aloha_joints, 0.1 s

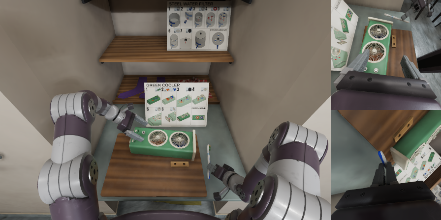R joints 36 12 65 113 -52 -55 40, 363 -228 91, 69 30 -66, 22 78 58, 10. L joints 11 41 15 82 -130 -70 -138, 498 112 212, -8 -75 -66, -99 11 -1, 90. Torso joints 752. Base. Camera 25 -1 812, 72 0 -69, 0 -100 0
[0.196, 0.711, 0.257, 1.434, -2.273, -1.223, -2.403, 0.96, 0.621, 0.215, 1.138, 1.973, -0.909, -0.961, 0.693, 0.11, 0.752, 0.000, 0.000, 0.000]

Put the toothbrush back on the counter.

[0.197, 0.711, 0.258, 1.436, -2.272, -1.222, -2.406, 0.96, 0.612, 0.191, 1.178, 1.936, -0.794, -0.888, 0.526, 0.00, 0.752, 0.000, 0.000, 0.000]
